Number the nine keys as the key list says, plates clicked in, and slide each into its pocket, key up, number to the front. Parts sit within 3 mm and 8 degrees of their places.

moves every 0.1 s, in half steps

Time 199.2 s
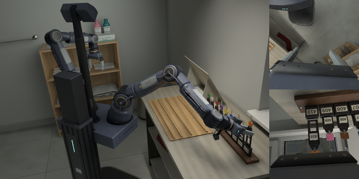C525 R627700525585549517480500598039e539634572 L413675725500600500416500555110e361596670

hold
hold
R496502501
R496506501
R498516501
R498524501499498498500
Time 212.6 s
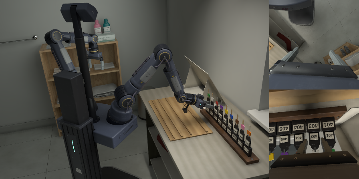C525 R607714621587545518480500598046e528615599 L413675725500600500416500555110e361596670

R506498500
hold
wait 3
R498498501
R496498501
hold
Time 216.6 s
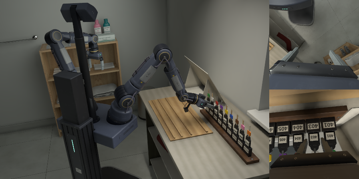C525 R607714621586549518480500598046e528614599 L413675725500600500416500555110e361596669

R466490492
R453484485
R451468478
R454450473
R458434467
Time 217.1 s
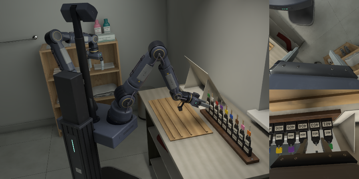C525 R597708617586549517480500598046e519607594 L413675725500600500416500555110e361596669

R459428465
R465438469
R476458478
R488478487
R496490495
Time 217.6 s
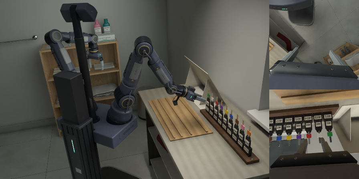C525 R589695610586549518480500598046e502598586 L413675725500600500416500555110e361596670

hold
hold
hold
R503508503
R509520510
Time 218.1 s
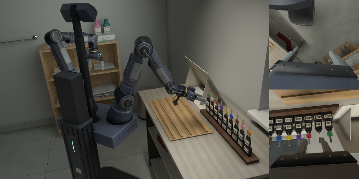C525 R590696611586549518480500598046e503599587 L413675725500600500416500555110e361596670

R521540519501500497500
R530554528501502496500
R533564531501502496500
R531560532
R522546522501498497500
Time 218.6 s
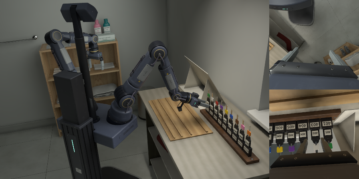C525 R598711618587546517481500598046e521609596 L413675725500600500416500555110e361596670

R513526515
R504510505
hold
R497498499
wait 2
R499498498
R501498497500502500500
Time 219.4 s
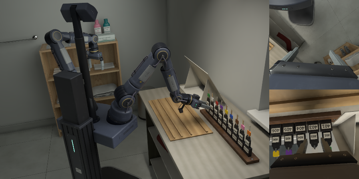C525 R599713620587546518480500598046e526612598 L413675725500600500416500555110e361596670

R508500499
R518500503
R527502504
R531502505
R525502505
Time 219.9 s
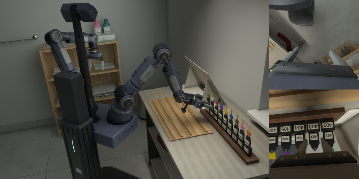C525 R605714621587546517481500598046e528614599 L413675725500600500416500555110e361596670

R516500503
R506498500
hold
hold
R497498499499500498460
R497498499499500498460
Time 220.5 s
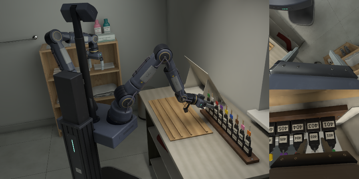C525 R607714621587545517481500598046e529615600 L413675725500600500416500555110e361596669

R498498501500500500460
hold
R499498498500500500460
hold
R497498499
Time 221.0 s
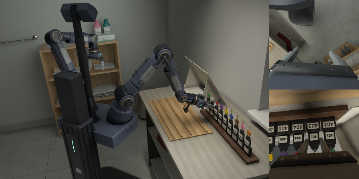C525 R607714621587546517481500598039e529615600 L413675725500600500416500555110e361596669

R498494501
R498490501
R497492499499500503500
R497496499499500504500
R499498498499500504500
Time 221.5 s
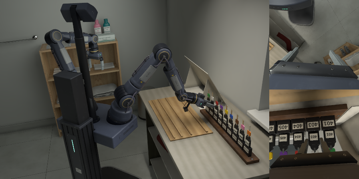C525 R607713621587547517481500598039e527613600 L413675725500600500416500555110e361596669

R498500501499500504500
R497502499
R497504499
R497504499
R497504499
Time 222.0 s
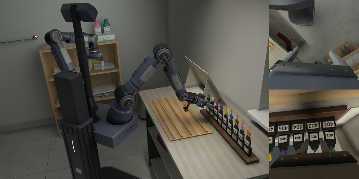C525 R607714621586549517481500598039e528614600 L413675725500600500416500555110e361596669

hold
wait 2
R497500499500500500510
R497500499500500500507
hold
hold
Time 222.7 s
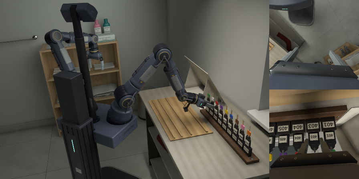C525 R607714621586548517481500598039e528614600 L413675725500600500416500555110e361596670

hold
hold
R491496499
R477496495
R463490491
R451482484
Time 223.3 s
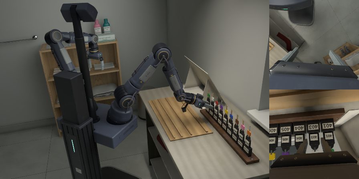C525 R603714620586549517481500598046e526612599 L413675725500600500416500555110e361596669

R445466478
R442448470
R442436464
R444432461
R452440467
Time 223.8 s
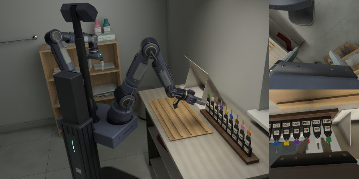C525 R589700613586548517481500598046e508601589 L413675725500600500416500555110e361596670

R466456477
R481476487
hold
hold
R499500498
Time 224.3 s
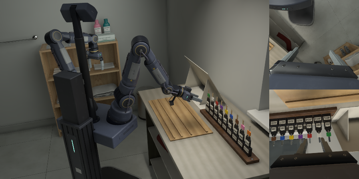C525 R584694609586549517481500598046e498597585 L413675725500600500416500555110e361596670

hold
hold
hold
hold
hold
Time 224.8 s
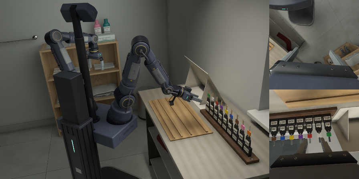C525 R584694609586549517481500598046e498597585 L413675725500600500416500555110e361596670

hold
hold
hold
hold
hold
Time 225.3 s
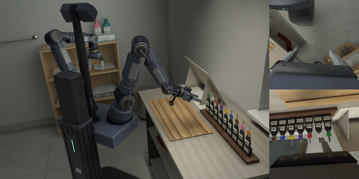C525 R584694609586549517481500598046e499597585 L413675725500600500416500555110e361596670

done
